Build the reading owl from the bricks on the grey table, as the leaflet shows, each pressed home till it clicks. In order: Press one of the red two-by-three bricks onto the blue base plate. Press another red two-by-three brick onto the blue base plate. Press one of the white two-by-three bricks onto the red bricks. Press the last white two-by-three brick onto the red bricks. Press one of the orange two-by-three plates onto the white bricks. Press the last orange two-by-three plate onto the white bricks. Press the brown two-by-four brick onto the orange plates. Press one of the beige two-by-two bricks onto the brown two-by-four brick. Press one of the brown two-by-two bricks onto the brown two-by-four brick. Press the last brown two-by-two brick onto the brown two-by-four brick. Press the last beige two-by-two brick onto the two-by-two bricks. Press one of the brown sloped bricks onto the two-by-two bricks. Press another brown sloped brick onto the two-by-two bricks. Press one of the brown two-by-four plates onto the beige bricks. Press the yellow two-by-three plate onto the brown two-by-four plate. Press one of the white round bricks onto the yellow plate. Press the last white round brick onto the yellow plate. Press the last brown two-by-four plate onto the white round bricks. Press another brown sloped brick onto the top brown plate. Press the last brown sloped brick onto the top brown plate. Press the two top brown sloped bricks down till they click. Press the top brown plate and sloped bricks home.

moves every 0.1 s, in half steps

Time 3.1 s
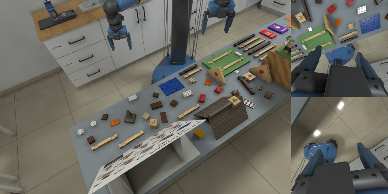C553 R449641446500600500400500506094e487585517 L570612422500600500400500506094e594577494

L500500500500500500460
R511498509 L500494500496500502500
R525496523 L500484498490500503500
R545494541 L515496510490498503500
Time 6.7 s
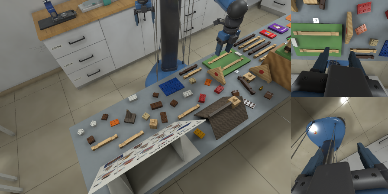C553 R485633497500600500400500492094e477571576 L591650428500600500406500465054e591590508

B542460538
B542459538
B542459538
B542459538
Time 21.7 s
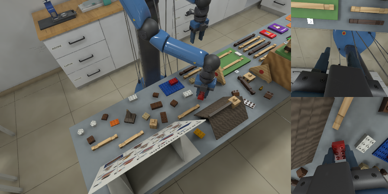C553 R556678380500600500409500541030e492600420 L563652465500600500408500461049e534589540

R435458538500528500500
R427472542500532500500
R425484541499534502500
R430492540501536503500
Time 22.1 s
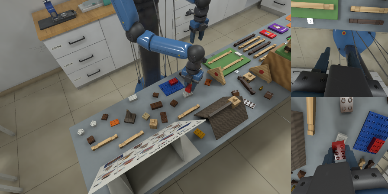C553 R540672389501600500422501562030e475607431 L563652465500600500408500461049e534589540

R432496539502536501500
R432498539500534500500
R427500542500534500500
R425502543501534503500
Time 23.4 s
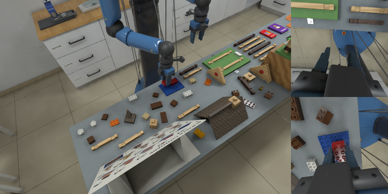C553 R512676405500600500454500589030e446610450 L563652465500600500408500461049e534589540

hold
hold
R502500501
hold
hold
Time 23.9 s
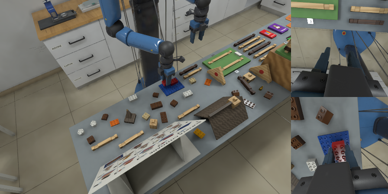C553 R512676405500600500454500589030e446610450 L563652465500600500408500461049e534589540

hold
R499506502
R499514504
R499524504500502500500
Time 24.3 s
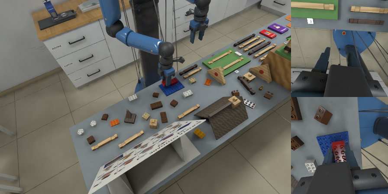C553 R512678406500600500454500589030e446610450 L563652465500600500408500461049e534589540

R500526500
R502518501
R502508501
R502504501
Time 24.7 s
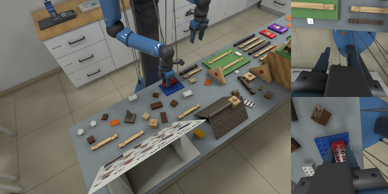C553 R512682406500600500454500589030e447610450 L563652465500600500408500461049e534589540

R500504500
R500506500
R500508500
R500514500
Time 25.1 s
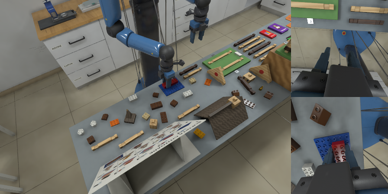C553 R512682406500600500454500589030e447610450 L563652465500600500408500461049e534589540

R500522500
R500526500
R499526502
R499528502
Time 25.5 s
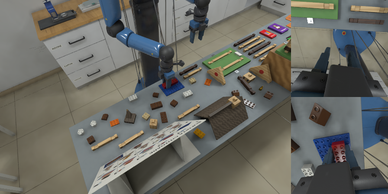C553 R512684406500600499454501589031e447610449 L563652466500600500408500461049e534589540

R497524501
R497510501
R497498501
R498496499
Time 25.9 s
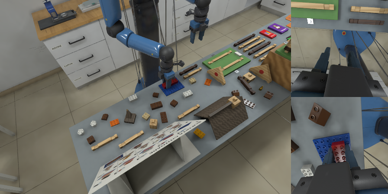C553 R512684406500600500454500589030e447610450 L563652465500600500408500461049e534589540

R500496500
hold
hold
hold
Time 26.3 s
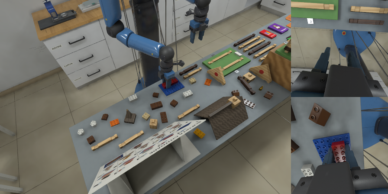C553 R512683406500600500454500589030e447610450 L563652465500600500408500461049e534589540

hold
R500502500
R500502500500500500510
R500500500500500500509
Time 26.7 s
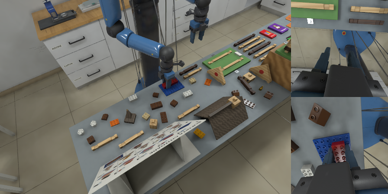C553 R512684406500600500454500589030e447610450 L563652465500600500408500461049e534589540

R500500500
hold
hold
hold
R498496499
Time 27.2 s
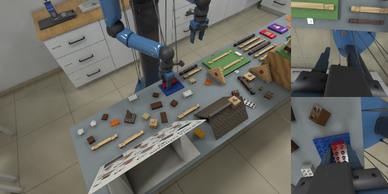C553 R512684406500600500454500589039e447610450 L563652465500600500408500461049e534589540

R496478499
R489462496500496500500
R470468489500484500500
R451484482500472500520
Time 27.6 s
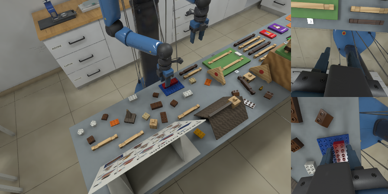C553 R509678404500600500450500586039e445609452 L563652465500600500408500461049e534589540

R448492479500466500500
R454494481500462500500
R459496483500462500500
R461496484500464500500
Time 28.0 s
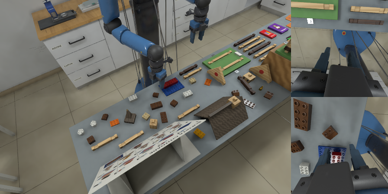C553 R499676401501600501430500572053e443609457 L563652465500600500408500461049e534589540

R463496484497464501500
R464496487497462501500
R464496487500462500500
R465496485500464500500
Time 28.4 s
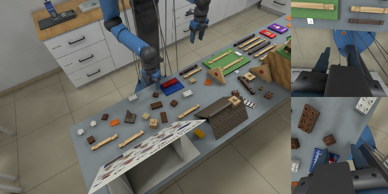C553 R490675397501600500411500546059e443608461 L563652465500600500408500461049e534589540

R467496486499464502500
R466498488499462502500
R466498488500462500500
R467496486500464500500
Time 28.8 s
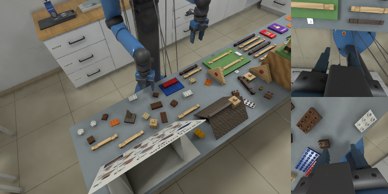C553 R483675394500600500403500523059e445607464 L563652465500600500408500461049e534589540

R465496485499464502500
R462496486499464502500
R462496486500464500500
R461496484500462500500
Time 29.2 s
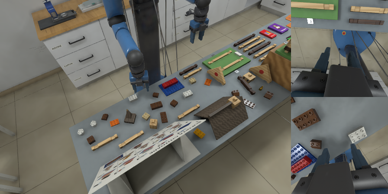C553 R475674391500600500400500495059e448607466 L563652465500600500408500461049e534589540

R456494482499462502500
R452496480499464502500
R454504481500472500500
R459514483500478500500
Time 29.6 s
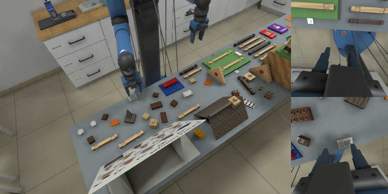C553 R464674387501600500406501466059e453608465 L563652465500600500408500461049e534589540

R476522491
R491526497
R498518499
hold
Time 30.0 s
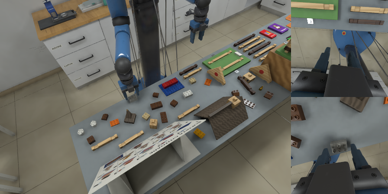C553 R461679385500600500408500461059e454608464 L563652465500600500408500461049e534589540

hold
hold
R502510501
R501518503
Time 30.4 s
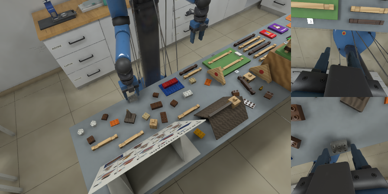C553 R461679385500600500408500461059e454608464 L563652465500600500408500461049e534589540

R501522503
R500522500
R501516498
R500510500
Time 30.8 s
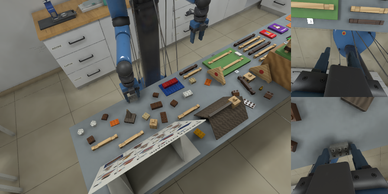C553 R461684386500600500408500461059e454608463 L563652465500600500408500461049e534589540

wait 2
R500500500500500500460
R500500500500500500460
R500500500500500500460
hold
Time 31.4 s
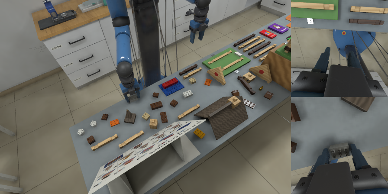C553 R461685386500600500408500461059e454608463 L563652465500600500408500461049e534589540

hold
R499500502500500500460
R500496500500500500490
R504478501500500500490
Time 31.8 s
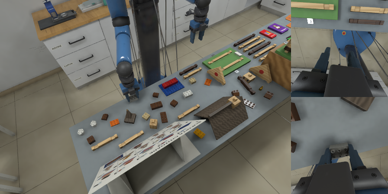C553 R461684386500600500408500461046e454608463 L563652465500600500408500461049e534589540

R516460504500500500490
R545452512
R573454520500498500500
R591466525500496500500
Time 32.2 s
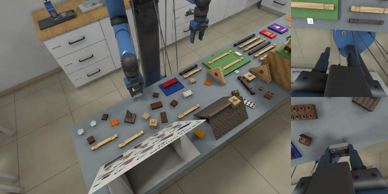C553 R468676387500600500408500461046e450608465 L563652465500600500408500461049e534589540

R600480528501496498500
R602490529501496498500
R603494527501496498500
R605496528501496498500
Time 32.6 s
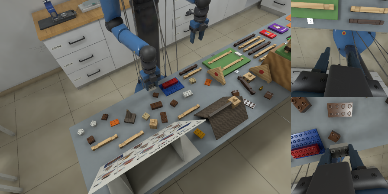C553 R490672394499600499409499458046e445609458 L563652465500600500408500461049e534589540

R605498528501496498500
R605500528501496498500
R600502528503496499500
R589506524
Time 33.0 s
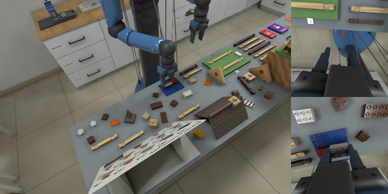C553 R515672401499600500411499455046e451610447 L563652465500600500408500461049e534589540

R573510520501498498500
R548518513
R523522506
R508514501
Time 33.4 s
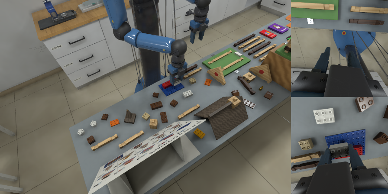C553 R526675404500600500411500455046e457610443 L563652465500600500408500461049e534589540

R502504501
hold
hold
R501508498
